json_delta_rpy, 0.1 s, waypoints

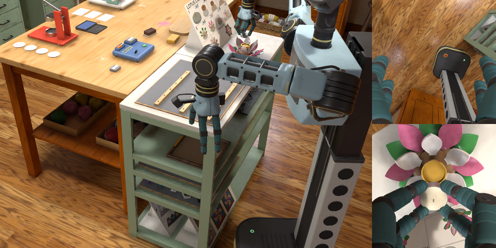R 197 -736 999, 1 0 -100, 76 65 1, 15, tips 19 -15 130, 19 16 130, -19 14 130, -19 -15 130. L 431 348 1190, 0 0 -100, 24 -97 0, 112, tips 19 66 131, 19 -66 131, -19 -66 131, -19 66 131. Base. Camera 491 1308 1918, -1 -81 -59, -100 -1 3

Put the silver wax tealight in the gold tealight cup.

{"right": {"position": {"x": -6.9, "y": 9.4, "z": -13.7}, "grip": 0.00, "thumb": {"thumb_x": -0.5, "thumb_y": 4.6, "thumb_z": -1.1}, "index": {"index_x": 1.0, "index_y": -9.0, "index_z": -2.0}, "middle": {"middle_x": 1.0, "middle_y": -7.2, "middle_z": -3.0}, "ring": {"ring_x": 1.0, "ring_y": 7.9, "ring_z": -2.8}}, "left": {"position": {"x": 0.0, "y": 0.3, "z": -0.1}, "rotation": {"roll": 0.0, "pitch": 0.1, "yaw": -0.3}}, "base": {"forward": 0.0, "left": 0.1, "turn_left": 0.0}}
